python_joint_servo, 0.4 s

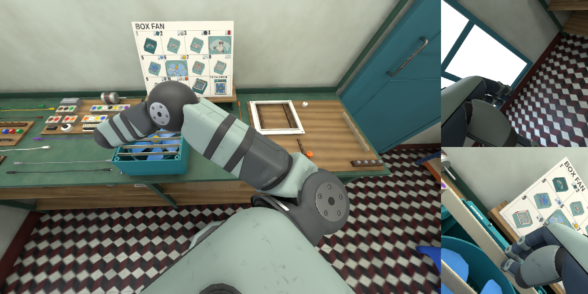R joints 115 -19 36 66 69 7 28, 644 -62 160, 31 -19 -93, 77 -52 37, 0, tips 14 37 102, 21 45 106, 6 44 106, -8 36 47. L joints 153 33 -104 127 -58 8 -34, 141 589 169, 0 0 -100, -63 -78 0, 81, tips 13 10 103, 18 -89 104, 3 -89 105, -11 -90 102. Torso joints 719. Base. Head -37 57. Camera 110 -39 639, 43 -32 -84, -60 -80 0
right.servo_j([1.999, -0.332, 0.629, 1.156, 1.197, 0.124, 0.494])
right.gripper.move(0.000)
right.move_thumb(0.014, 0.037, 0.102)
right.move_index(0.021, 0.045, 0.106)
right.move_middle(0.006, 0.044, 0.106)
right.move_ring(-0.008, 0.036, 0.047)
left.servo_j([2.673, 0.575, -1.808, 2.216, -1.017, 0.144, -0.595])
left.gripper.move(0.081)
left.move_thumb(0.013, 0.010, 0.103)
left.move_index(0.018, -0.089, 0.104)
left.move_middle(0.003, -0.089, 0.105)
left.move_ring(-0.011, -0.090, 0.102)
torso.move(0.719)
base.move(0.000, 0.000, 0.000)
head.move(-0.639, 0.998)

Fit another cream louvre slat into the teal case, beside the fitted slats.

right.servo_j([1.963, -0.330, 0.643, 1.173, 1.236, 0.207, 0.531])
right.move_thumb(0.021, 0.077, 0.068)
right.move_index(0.012, 0.017, 0.088)
right.move_middle(0.002, 0.019, 0.086)
left.servo_j([2.672, 0.577, -1.807, 2.217, -1.017, 0.147, -0.597])
torso.move(0.720)
